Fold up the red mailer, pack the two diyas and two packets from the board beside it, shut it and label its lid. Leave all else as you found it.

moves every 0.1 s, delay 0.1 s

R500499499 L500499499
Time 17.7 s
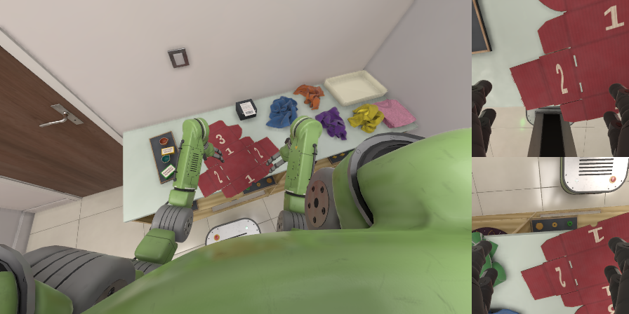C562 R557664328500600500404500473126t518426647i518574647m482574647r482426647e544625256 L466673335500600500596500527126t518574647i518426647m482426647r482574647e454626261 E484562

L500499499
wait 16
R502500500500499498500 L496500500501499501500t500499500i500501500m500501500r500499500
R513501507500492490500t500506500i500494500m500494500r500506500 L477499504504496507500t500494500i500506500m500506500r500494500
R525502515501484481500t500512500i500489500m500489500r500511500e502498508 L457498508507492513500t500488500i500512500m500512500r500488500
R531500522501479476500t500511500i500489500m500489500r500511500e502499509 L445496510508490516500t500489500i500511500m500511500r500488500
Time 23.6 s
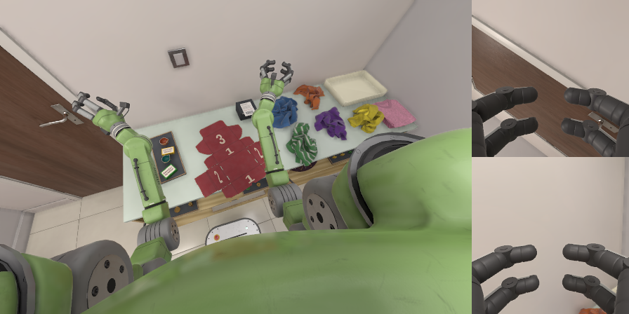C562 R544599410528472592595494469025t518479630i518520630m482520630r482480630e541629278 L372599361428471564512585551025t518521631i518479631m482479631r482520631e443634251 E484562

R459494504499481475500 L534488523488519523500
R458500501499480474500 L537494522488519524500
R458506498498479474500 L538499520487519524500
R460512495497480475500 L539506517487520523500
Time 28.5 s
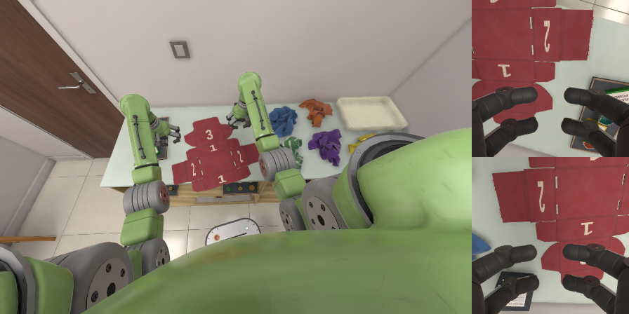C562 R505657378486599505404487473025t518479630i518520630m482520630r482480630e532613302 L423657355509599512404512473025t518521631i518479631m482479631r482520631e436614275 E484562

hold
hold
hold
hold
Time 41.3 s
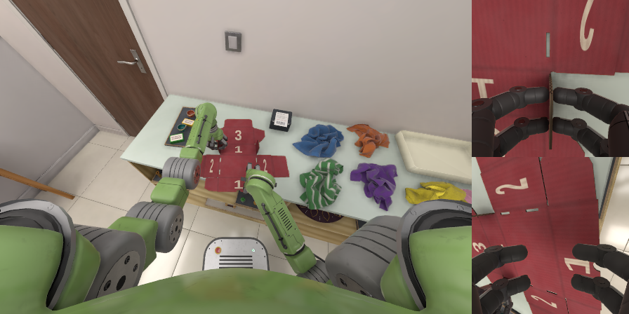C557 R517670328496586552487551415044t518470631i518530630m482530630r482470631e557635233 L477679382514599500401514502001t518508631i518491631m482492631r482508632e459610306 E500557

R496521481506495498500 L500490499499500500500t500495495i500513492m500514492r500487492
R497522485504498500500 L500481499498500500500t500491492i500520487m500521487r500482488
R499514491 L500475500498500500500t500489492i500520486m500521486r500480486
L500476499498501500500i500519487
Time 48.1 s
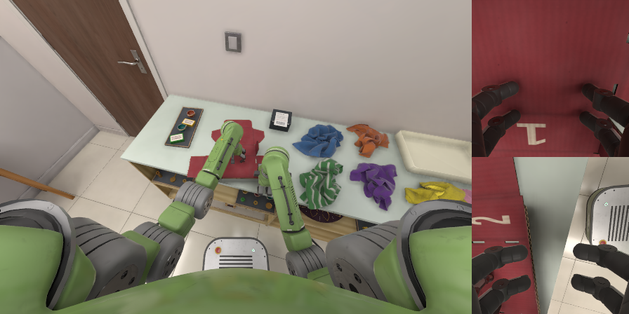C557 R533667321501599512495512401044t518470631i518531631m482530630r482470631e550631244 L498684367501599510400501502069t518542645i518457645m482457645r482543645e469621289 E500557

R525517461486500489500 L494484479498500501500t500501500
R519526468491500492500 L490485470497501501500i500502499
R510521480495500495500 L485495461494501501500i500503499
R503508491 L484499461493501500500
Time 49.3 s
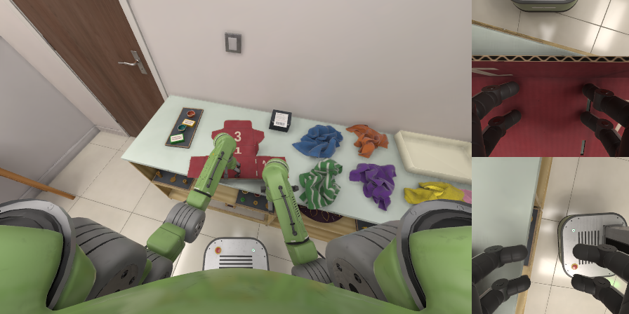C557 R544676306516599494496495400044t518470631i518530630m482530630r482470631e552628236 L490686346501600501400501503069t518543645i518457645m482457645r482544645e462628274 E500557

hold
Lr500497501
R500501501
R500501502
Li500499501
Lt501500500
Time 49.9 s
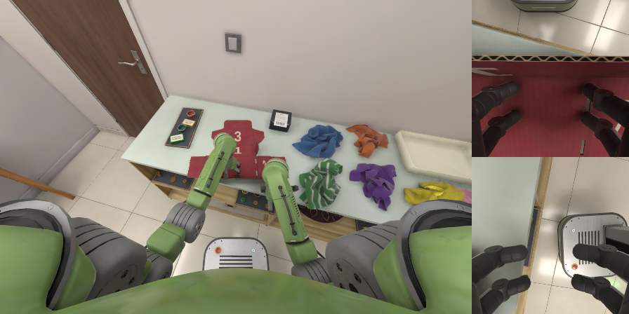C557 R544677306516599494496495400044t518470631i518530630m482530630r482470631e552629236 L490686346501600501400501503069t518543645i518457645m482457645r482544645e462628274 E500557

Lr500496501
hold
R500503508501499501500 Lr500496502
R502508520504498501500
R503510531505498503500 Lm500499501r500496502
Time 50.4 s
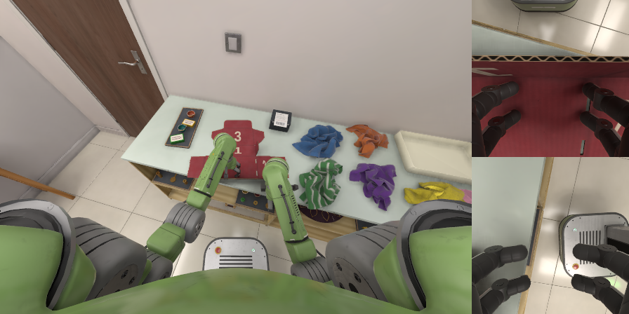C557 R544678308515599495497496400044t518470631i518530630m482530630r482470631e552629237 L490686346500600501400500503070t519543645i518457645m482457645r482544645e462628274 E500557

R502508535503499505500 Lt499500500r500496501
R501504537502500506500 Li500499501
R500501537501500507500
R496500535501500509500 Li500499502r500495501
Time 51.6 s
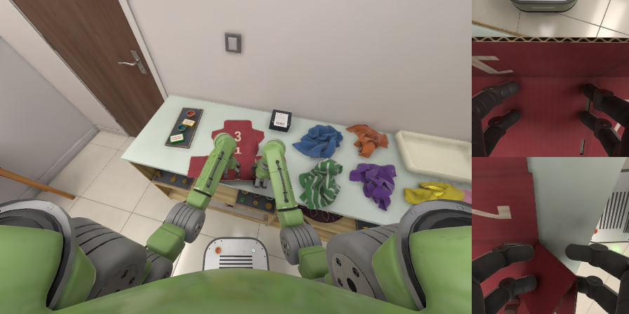C557 R527681333486599500498500400029t518477631i518522630m482522630r482476631e548631259 L490686346500600501400500503070t518543645i518457646m482456646r482544645e462628274 E500557

R487501496t500503500i500495500m500495500
R489501497t500504500i500495500m500495500
R491501497i500495500m500495500
R494500498t500503500i500495500m500495500
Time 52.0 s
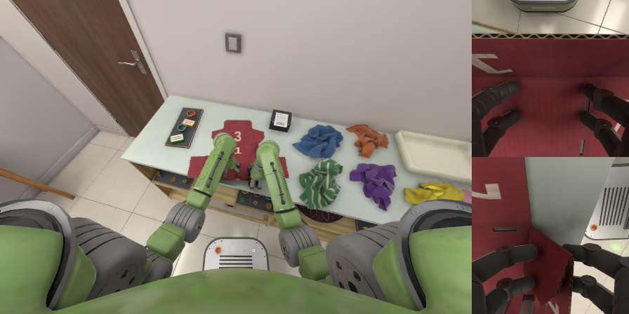C557 R521681332486599500498500400020t518481631i518516630m482517631r482474631e547631258 L490686346501600501400501503070t518543645i518457645m482457645r482543645e462628274 E500557

R497500499t500503500i500495500m500495500
Rt500498500i500495500m500500499
R499500499i500495500m500501499
R499500499i500495500 Li500500501
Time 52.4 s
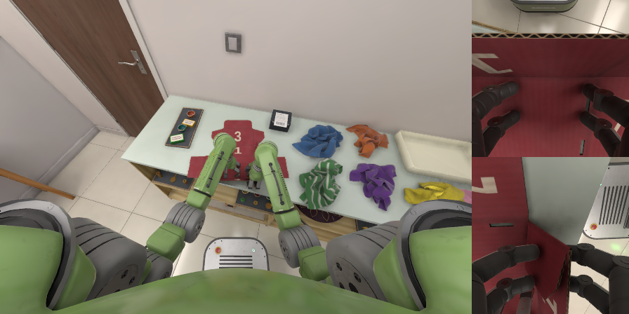C557 R520681331486599500498500400013t518481631i518511630m482514631r482475631e547631258 L490686346501600501400501503070t518543645i518457645m482457645r482543645e462628274 E500557

Ri500495500
R500498501t500497500i500516500m500509501r500504500
R502495502i500520499 Lr500494500
R504492503r500504500 Lr500494500
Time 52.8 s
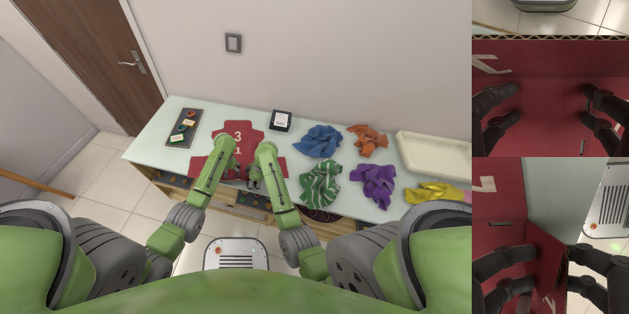C557 R520680331486599500498500400020t518478631i518514631m482519631r482476631e547631258 L490686346501600501400501503070t518543645i518457645m482457645r482543645e462628274 E500557

R506491504i500505500 Lr500494501
R508487505
R511481507i500497500 Li500501500
R514476509i500498500m500499499
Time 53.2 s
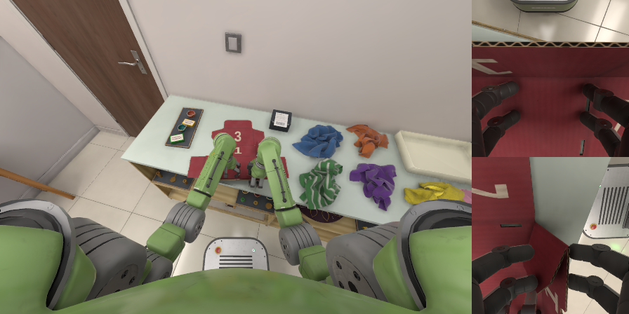C557 R523676333486599500498500400032t518477631i518525631m482524631r482478631e547630259 L490686346501600501400501503070t518543645i518457645m482457645r482543645e462628274 E500557

R516474510
R513478508r500500499 Li500501501
R507489504r500499500 Lr500493501
R502497501500500499500 Lm500500501
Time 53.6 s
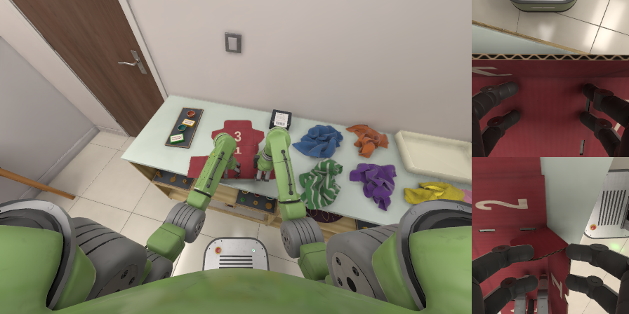C557 R529666336486599500498500400030t518477631i518523631m482523631r482479630e548626263 L490686346500600501400500503070t518543645i518456644m482457645r482543645e462628274 E500557

Li500501502
Rr500499500
Lr500493501
hold
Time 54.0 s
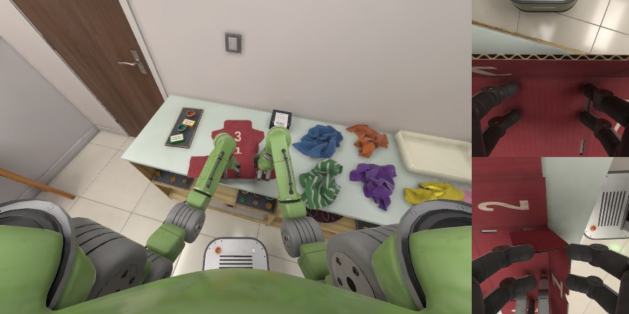C557 R529666336486599500498500400030t518477631i518523631m482523631r482477631e548625263 L490686346500600501400500503070t518543645i518456645m482457645r482543645e462628274 E500557

L500508497i500502501m500501500
R501498502500507500500 L500497499
R502496505500515500500 L499483501t500498497i500503498m500503497r500494498
R503494506499519500500 L498465506t500494492i500508490m500508490r500493490
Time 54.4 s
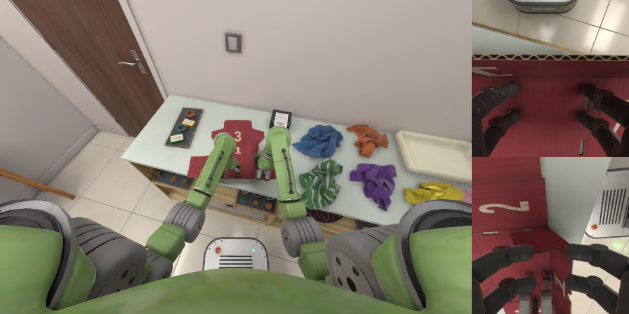C557 R529665337486599501491500400030t518477631i518523631m482523631r482477631e548625263 L490685345500600500400500503069t518543645i518458646m482457645r482539646e462628273 E500557

R503493505499520500500 L497454507500501500500t500489487i500511485m500511486r500493485
R503493504500520499500 L495453506500503500500t500489491i500506494m500506495r500497494
R503493505500520499500 L492456503500506501500t500492499i500507501m500507500r500495501
R503493506499520500500 L487467496501513502500t500505503i500501497m500501497r500500497
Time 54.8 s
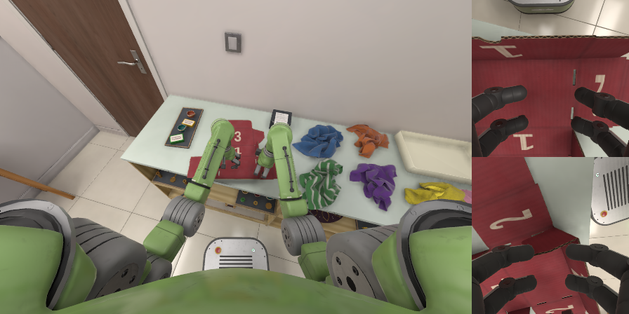C557 R530663339488599504464499407030t518477631i518523631m482523631r482477631e547623263 L489667348500600500400500506046t518531633i518468635m482468635r482532635e463621276 E500557

R503493506499520500500 L483479488501521502500t500505500
R503494505499520499500 L479489482500527502500t500501495
R502494505500520499500 L478493479500530503500t500496495i500497500m500497500r500503500
R501494505500520499500 L477496477501531503500t500492495i500509496m500509496r500491496
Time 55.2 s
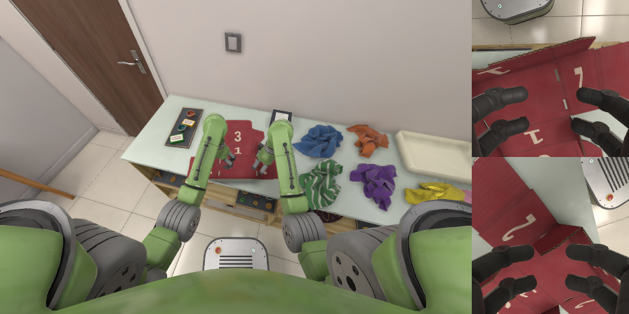C557 R532661342489599505439498421030t518477631i518523631m482523631r482477631e547620265 L481659343498600502407497536047t518533633i518470631m482469631r482531631e460619273 E500557

R499495505499521499500 L478496476501532503500t500500499i500501499m500501499r500499499
R492497506498523499500 L479498476499531503500t500498499i500504498m500504498r500496498
R484499506497525498500 L480501475498530504500t500502501i500496501m500496501r500503501
R477502506497528498500 L482506472496529504500
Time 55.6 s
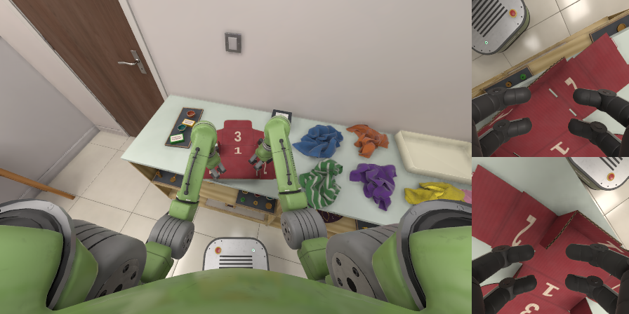C557 R530659345493600506417497445030t518477631i518523631m482523631r482477631e547618267 L472657334495600504432494573040t518529630i518473630m482473630r482527629e456622263 E500557

R473503506497529498500 L485511469494529504500
R472504505496529498500 L487514468493528504500
R473506504496528498500 L488515467493527504500
R478517502497523498500 L488516467493526504500
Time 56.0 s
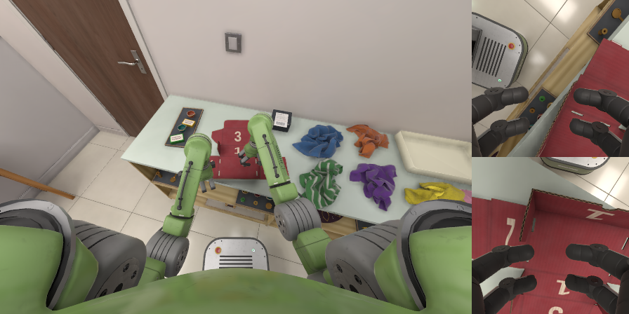C557 R519661347498600502402499482030t518477631i518523631m482523631r482477631e542613272 L466662321491600500467497594044t518530631i518470630m482470630r482529630e453625253 E500557

R484529500499516499500 L488519469493525504500
R491542497500508500500 L489527472495519504500
R496549495 L491534478497512503500
R498547494 L495525486498506501500
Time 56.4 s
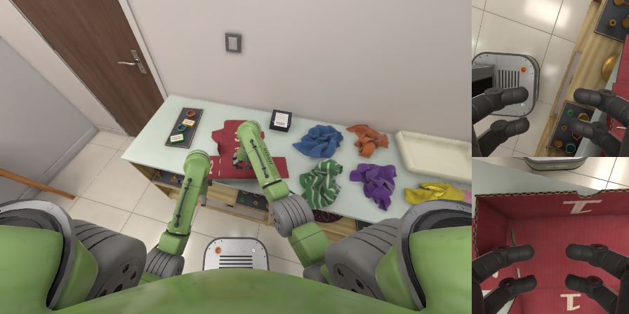C557 R514674347500600500400500502030t518477631i518523631m482523631r482477631e539615275 L461671309485599496498504600044t518530631i518470630m482470630r482529630e451630242 E500557

R499540494 L498511494
R500532494
R500525494
R500515495500500500500
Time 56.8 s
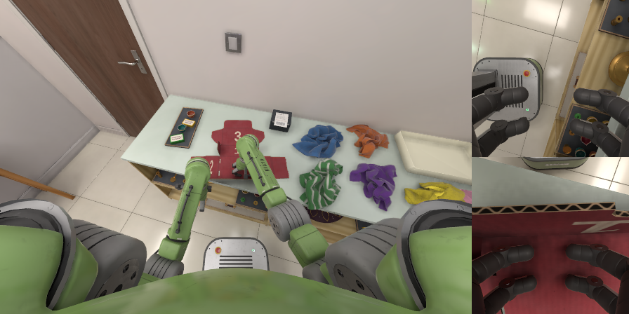C557 R513690346500600500400500502030t518477630i518523630m482523630r482477630e540622273 L460676307484599495501505600044t518530631i518470630m482470630r482529630e450634238 E500557

hold
hold
hold
Rt500502500i500497500m500497500r500503500
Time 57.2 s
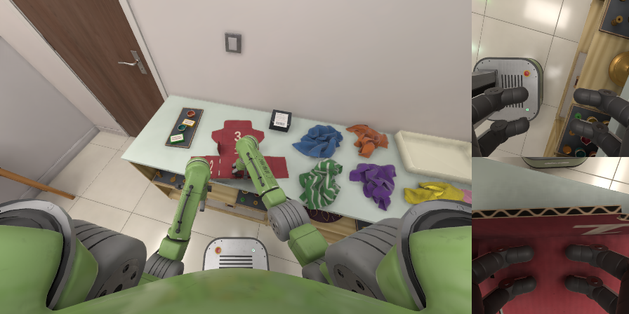C557 R513690346500600501400500502030t518477629i518522629m482523629r482477629e539622274 L460676307484599495501505600044t518530631i518470630m482470630r482529630e449634239 E500557

Rt500504500i500495499m500494499r500506499 L500500501
L500501502
hold
Ri500499501m500500501r500501501
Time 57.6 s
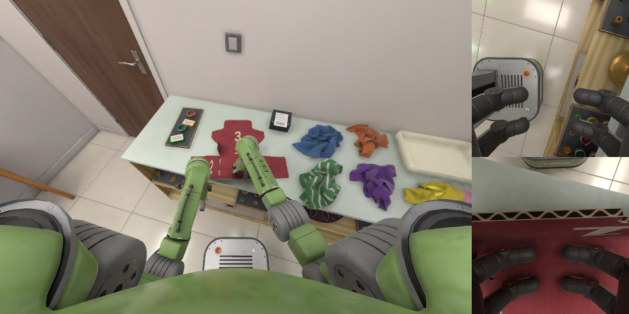C557 R513690346500600501400500502024t518479628i518519628m482518628r482481628e539622274 L460676308484599495501505600044t518530631i518470630m482470630r482529630e450634239 E500557

Rt500500502i500501502m500502502r500499502
Rr500498502
Rt500499502i500502502m500503502r500497502 L501502505501500500500
Rt500498502i500503502m500504502 L501507518503500499500
L501510529504501497500e505507517
Rr500497502 L501508535504501495500
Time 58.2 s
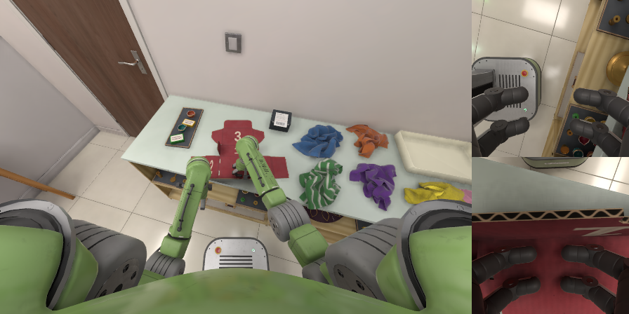C557 R513690346500600501400500502023t518480628i518519628m482518628r482481628e539622274 L460678311485599497501504600044t518530631i518470630m482470630r482529630e450636242 E500557

Rt500498503 L501504536503500494500
Ri500504503 L501502537501500493500r500501500
L505501535500500492500
Rr500496503 L512499531500500489500
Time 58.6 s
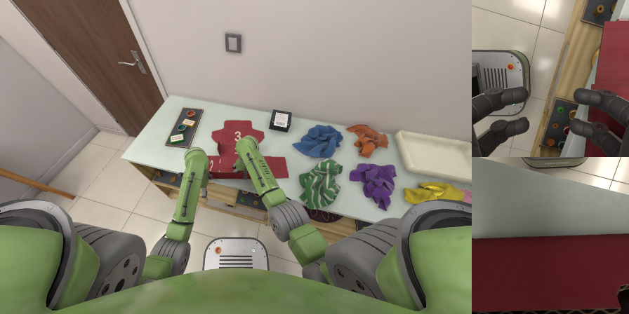C557 R513690346500600501400500502023t518479628i518519628m482518628r482481628e539622274 L461680325493600500502500600044t518530631i518470630m482470630r482529630e452637252 E500557

Rm500504503 L521499523500500487500t500494499i500504500m500504500r500496500
L528499512500500488500t500494499i500505500m500505500
L532500503501500491500t500495500r500495500
L529500498501500495500i500505500m500505500r500496500
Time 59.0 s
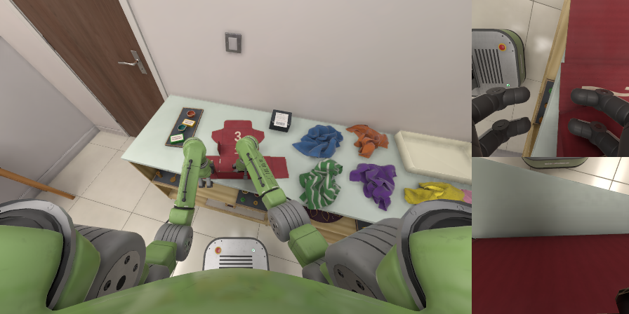C557 R513690346500600501400500502023t518479628i518519628m482518628r482481628e540622274 L469680335509600499502500600037t518526630i518473630m482473630r482527630e454636261 E500557

L525501497t500498500i500505500m500505500r500496500
L521501496t500498500i500505500m500505500r500501500
L517501496t500497500i500505500m500505500
L514500495t500497500i500505500m500505500
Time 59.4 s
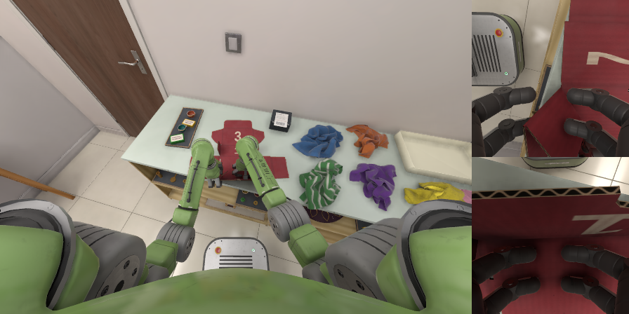C557 R513690346500600501400500502023t518479628i518519628m482518628r482481628e540622274 L479680334513599500502500600029t518523630i518479630m482478630r482523630e455636261 E500557

L511500496t500497500i500505500m500505500
L509501496t500497500i500505500m500505500
L506501497t500497500i500505500m500505500
L504500498t500497500i500505500m500505500
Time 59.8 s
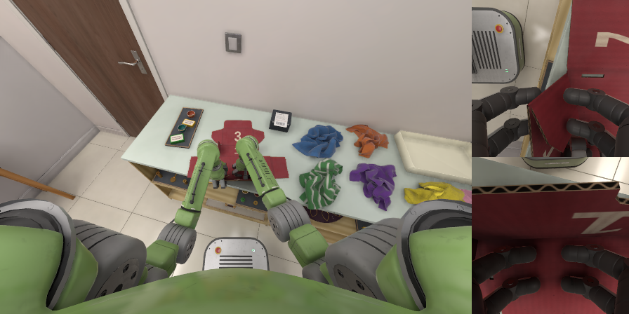C557 R513690346500600501400500502023t518479628i518519628m482518628r482481628e540622274 L484681333513599500502499600019t518520631i518484630m482484631r482526630e456636260 E500557

Lt500497500i500505500m500505500
L501500499t500497500i500505500m500499500
Lt500497500i500505500m500499499r500500501
L501500499t500500499i500502499m500503499r500498500
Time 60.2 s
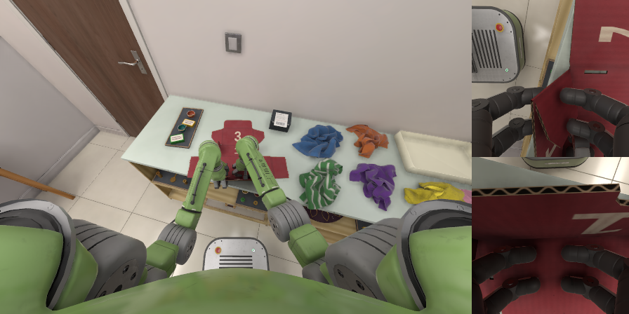C557 R513690346500600501400500502023t518479628i518519628m482518628r482481628e539622274 L485681332513599500502499600011t518517631i518490631m482487631r482526630e456636260 E500557

L500499500t500499499m500504499
L499496502t500500499i500500499m500501500r500500499
L497493503t500501500i500498500m500498501r500502500
L495490504i500497501m500496501r500503500
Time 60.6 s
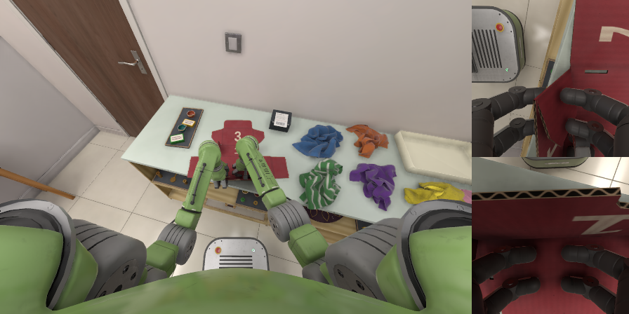C557 R513690346500600501400500502023t518479628i518519628m482518628r482481628e539622274 L485680332514599500502500600010t518517630i518491630m482489630r482525630e456636260 E500557

L493487505t500503501i500497500m500496500r500503500
L490482507i500498500m500497500
L486477509i500499499r500502500
L484474510
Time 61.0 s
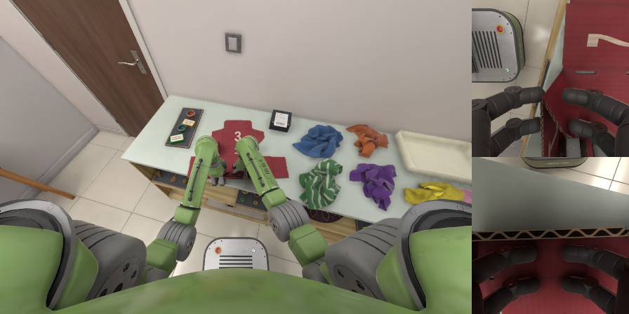C557 R513690346500600501400500502023t518479628i518519628m482518628r482481628e539622274 L482675334514599500502499600017t518519631i518486632m482484631r482529630e456634262 E500557

L486476509i500500499
L492486505i500495500m500496500r500499500
Lt500501499i500493500r500498500
Lm500497499r500496500
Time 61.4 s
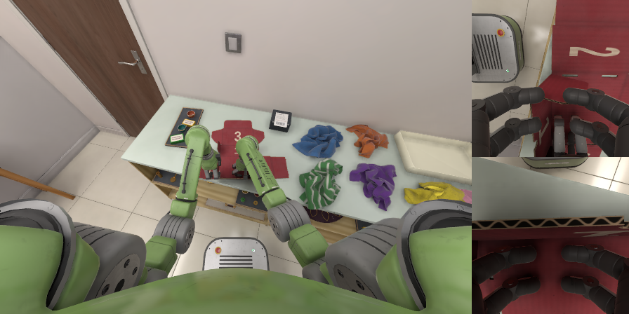C557 R513690346500600501400500502023t518479628i518519628m482518628r482481628e540622274 L477666337514599500502499600018t518520631i518485631m482483631r482529630e455630266 E500557

Lr500496500
Lr500495500
Lr500495500
Li500501500r500498500
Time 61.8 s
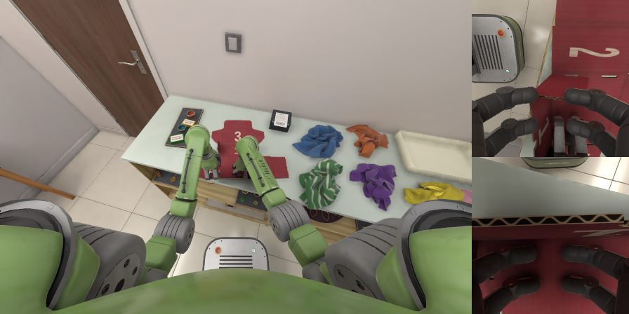C557 R513690346500600501400500502023t518479628i518519628m482518628r482481628e539622274 L477666337513599500502500600025t518521630i518480631m482480630r482525630e455630266 E500557

R501502497 L497496508501492499500t500496500i500505500m500505500r500496500
R501492499 L492488520502480498500r500495500
R501485503500500500500t500497504i500505504m500505504r500495504 L488483530503471497500t500496500i500505500
R499482508t500491510i500510509m500511509r500490509 L487481532504468497500t500497500i500505500m500505500r500495500
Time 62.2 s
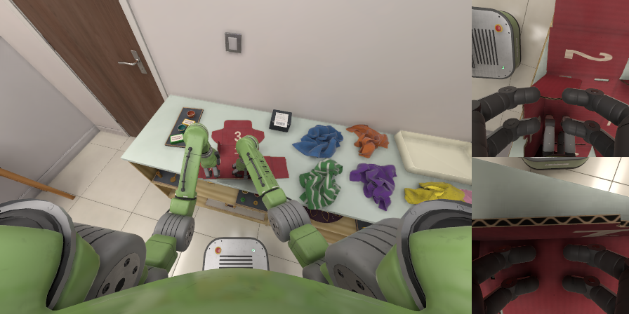C557 R513689345500600500400500502027t518478630i518521630m482521630r482479630e540622273 L476664341515599503489499599019t518518630i518483631m482483630r482520630e455629268 E500557

R499486509502500500500t500484513i500518513m500514511r500486511 L491485534503468497500i500505500m500505500r500495500
R499491511502500500500t500482511i500514510m500515510r500485510 L496490537503469496500t500497500i500505500m500505500r500495500
R499494512502500500500i500512507m500513507r500487507 L500497542502469495500t500497500i500505500m500505500r500495500
R499496513502500500500t500493503i500506503 L504502545502469493500t500496500i500505500m500505500r500495500
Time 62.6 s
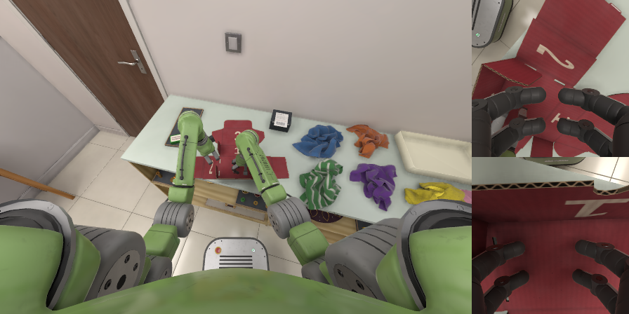C557 R513684349500600502400500502059t518462643i518537642m482535642r482465642e539620275 L472658356516598514447497585010t518515630i518488631m482488630r482515630e455625276 E500557

R498495513503500500500t500496502 L506505547501469492500t500496500i500505500m500505500r500495500
R498495513t500500499 L507506547502469492500t500496500i500505500m500505500r500495500
R498495512502500500500 L507506546502469492500t500496500r500495500
R499495512502500500500 L506506544502469492500t500496500r500495500
